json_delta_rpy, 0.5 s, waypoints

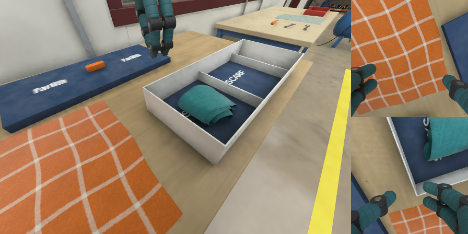R 430 -167 150, -1 0 -100, -99 12 1, 37, tips 0 -27 145, 12 27 147, -12 26 147. L 421 111 149, 0 -1 -100, 96 -29 0, 92, tips 0 55 145, 12 -54 147, -12 -54 146. Base. Head -34 47. Camera 174 -45 237, 56 -38 -73, -57 -83 0

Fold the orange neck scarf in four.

{"right": {"position": {"x": -19.5, "y": 66.3, "z": -1.4}, "rotation": {"roll": 0.0, "pitch": 0.1, "yaw": 2.1}, "grip": 0.30, "thumb": {"thumb_x": 0.0, "thumb_y": -0.5, "thumb_z": 0.4}, "middle": {"middle_x": 0.0, "middle_y": 0.1, "middle_z": -0.1}}, "left": {"position": {"x": 6.8, "y": 69.2, "z": -1.2}, "rotation": {"roll": 0.2, "pitch": 0.3, "yaw": 11.7}, "thumb": {"thumb_x": 0.0, "thumb_y": 0.1, "thumb_z": -0.2}, "index": {"index_x": 0.0, "index_y": 0.4, "index_z": -0.3}, "middle": {"middle_x": 0.0, "middle_y": -0.4, "middle_z": 0.0}}, "base": {"forward": 0.0, "left": 0.1, "turn_left": 0.0}, "head": {"pan": -0.1, "tilt": -0.1}}
